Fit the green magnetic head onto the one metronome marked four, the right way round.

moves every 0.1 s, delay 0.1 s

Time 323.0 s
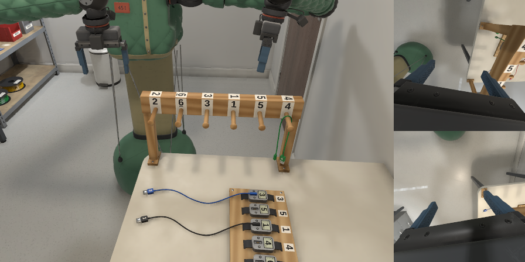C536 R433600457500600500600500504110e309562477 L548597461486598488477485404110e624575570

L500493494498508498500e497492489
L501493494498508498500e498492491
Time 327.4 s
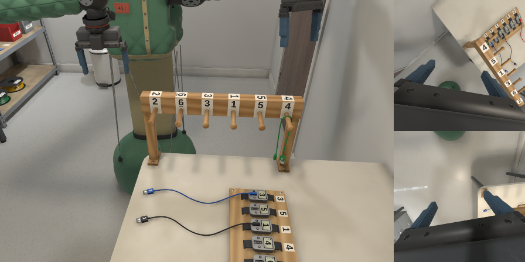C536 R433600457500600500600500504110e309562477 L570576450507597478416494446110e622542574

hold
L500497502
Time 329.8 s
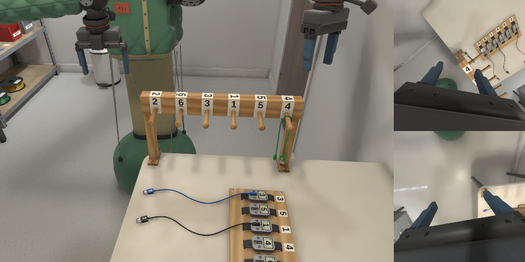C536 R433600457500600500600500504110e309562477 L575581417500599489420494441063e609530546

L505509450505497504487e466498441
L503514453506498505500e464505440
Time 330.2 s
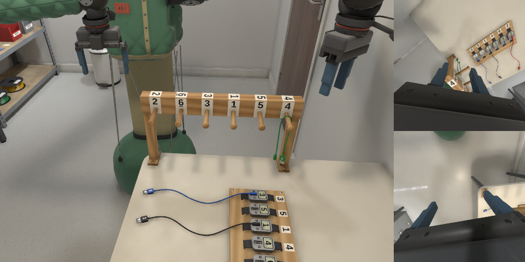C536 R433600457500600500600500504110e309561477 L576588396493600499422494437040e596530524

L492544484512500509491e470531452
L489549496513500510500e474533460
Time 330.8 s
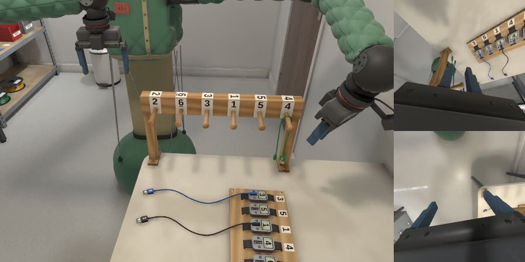C536 R433600457500600500600500504110e309561477 L570618394470592527423494437028e586548507

L484534515514501511500
L485531514513501511500
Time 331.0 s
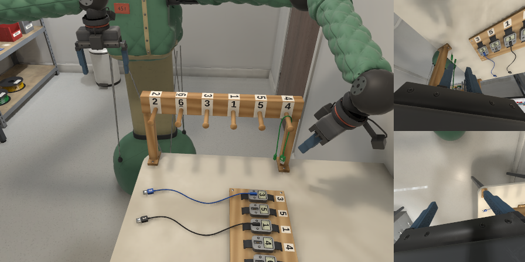C536 R433600457500600500600500504110e309561477 L566625397463585537423494437028e584554503

L487529514512501510500
L490520511509501507500e479529480
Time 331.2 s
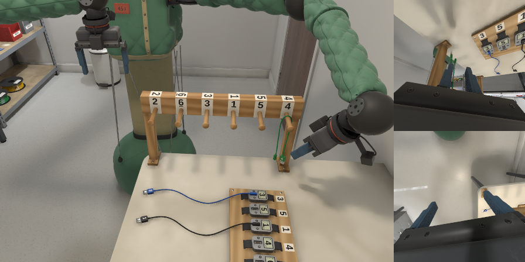C536 R433600457500600500600500504110e309561477 L564632400457579544423494437028e582561501

L493511508506501505500e480519483
R498498502 L496503505
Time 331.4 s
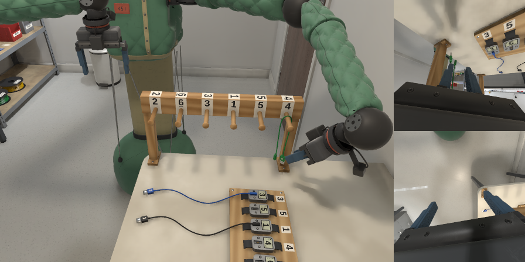C536 R433600457500600500600500504110e309561477 L563635401454575548423494437028e581563499

hold
hold
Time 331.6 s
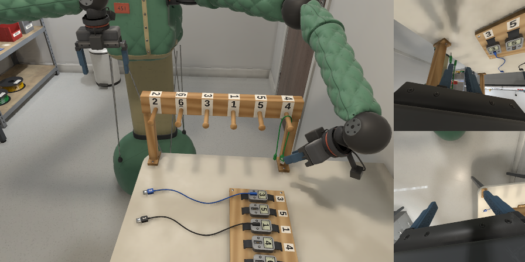C536 R432600457500600500600500504110e309561477 L562636402454574549423493437028e581563499

hold
L498503503501500500496
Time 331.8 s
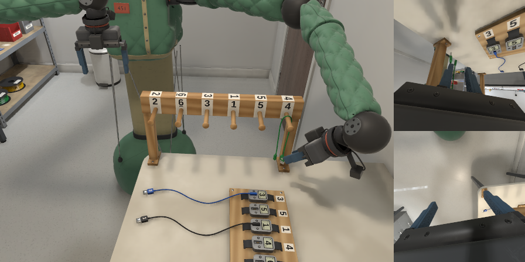C536 R432600457500600500600500504110e309561477 L562636402454574549423493437028e580563499

L496508505502500501500
L493512507503501501496
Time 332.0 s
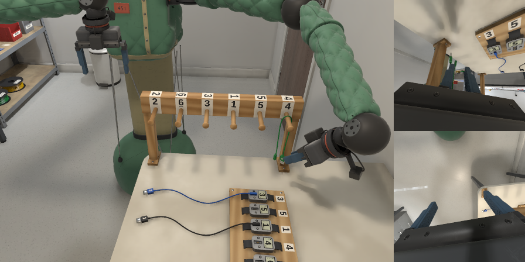C536 R432600457500600500600500504110e309561477 L562638402453573550423494437024e580565499

L493514508503502501500
L492515509503502502496
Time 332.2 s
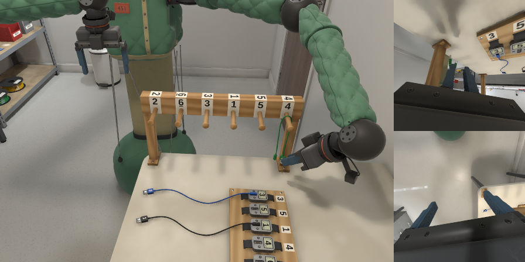C536 R432600457500600500600500504110e309561477 L560641404454572552422495438020e580567499

L492514510503501502500
L494509510503501502500
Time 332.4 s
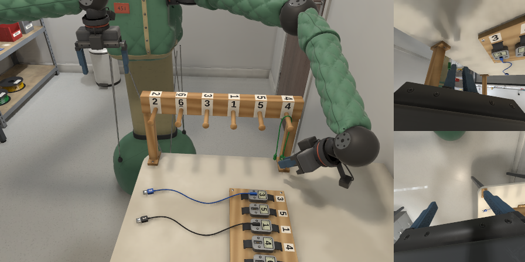C536 R432600457500600500600500504110e309561477 L559645405453569554421495438016e580570499

L495504510502501502500e489509490
L495501510502500502500e491508492
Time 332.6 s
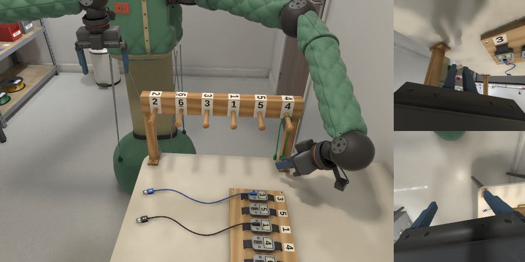C536 R433600457500600500600500504110e309561477 L558646407452568556421495439016e580570499

L495499510502500502500
L496499510502500501500
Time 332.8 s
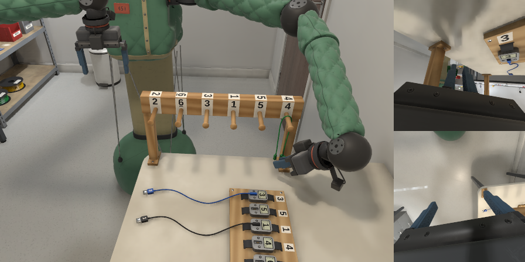C536 R432600457500600500600500504110e309561477 L557647409451566557421494439016e581570500

L497499508502500501500
L498498505
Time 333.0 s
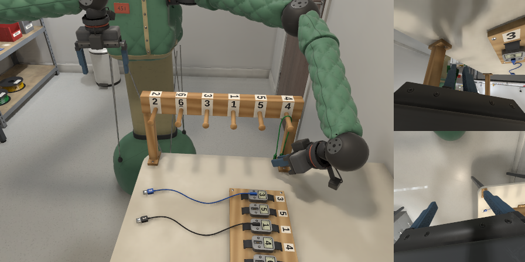C536 R432600457500600500600500504110e309561477 L556647411451565558421495439016e582570501

hold
hold
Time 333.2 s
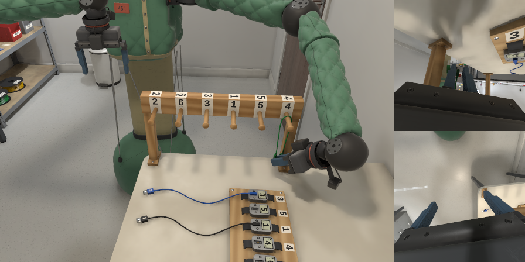C536 R433600457500600500600500504110e309561477 L556647411450565558421495439016e582570501

L499498501500500500496
hold
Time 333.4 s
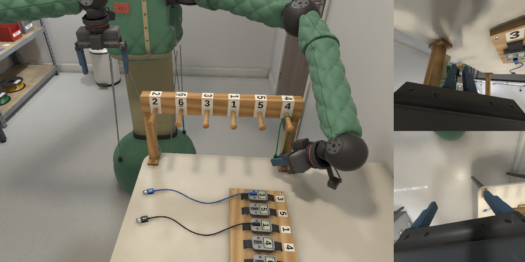C536 R432600457500600500600500504110e309561477 L556647411450564558421495439016e582570501

hold
hold
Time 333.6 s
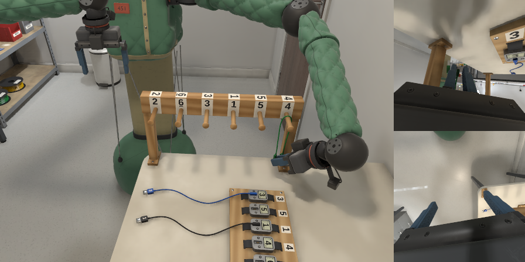C536 R432600457500600500600500504110e309561477 L556647411450564558421495439012e582570501

L499498501500500500497
hold
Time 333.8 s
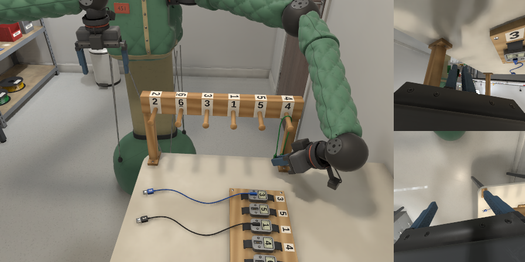C536 R433600457500600500600500504110e309561477 L556647411450564558421495439008e582571501

L499498502500500500497
hold
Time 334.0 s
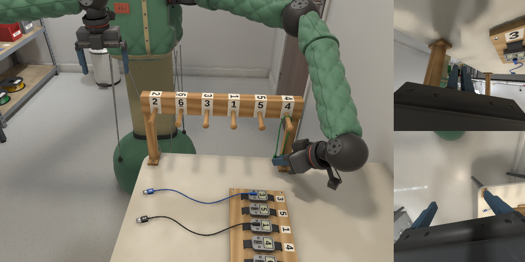C536 R432600457500600500600500504110e309561477 L556647411450564558421495439006e582571501

hold
L499497501
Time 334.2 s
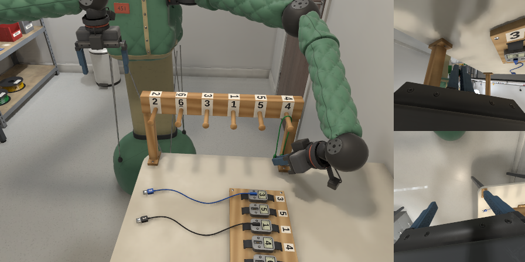C536 R432600457500600500600500504110e309561477 L556647411450564558421495439006e582571501

hold
L499498501500500500506
